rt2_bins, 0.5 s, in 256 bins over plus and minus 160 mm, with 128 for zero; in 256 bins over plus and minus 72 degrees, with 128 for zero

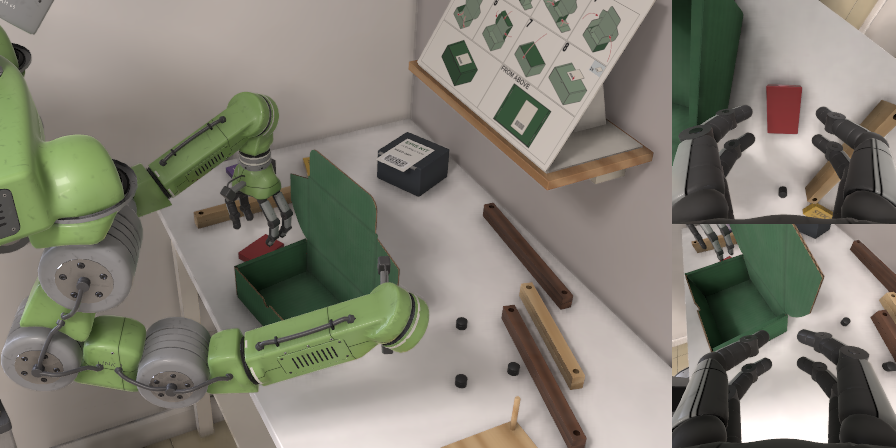R 504 -234 141, 38 63 -67, 87 -50 2, 30, tips 18 -24 147, 18 23 146, -18 23 147, -18 -23 146. L 507 175 68, 0 0 -100, -31 95 0, 71, tips 18 43 147, 18 -43 146, -18 -43 146, -18 43 146. Base. Camera -147 -1102 1125, 44 67 -59, 84 -55 0

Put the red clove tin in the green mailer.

0 128 128 128 128 128 128 194 128 128 128 128 128 128 128 128 128 128 128 128 128 128 86 128 128 128 131 128 124 128 128 131 128 128 131 129 128 125 129 128 128 128
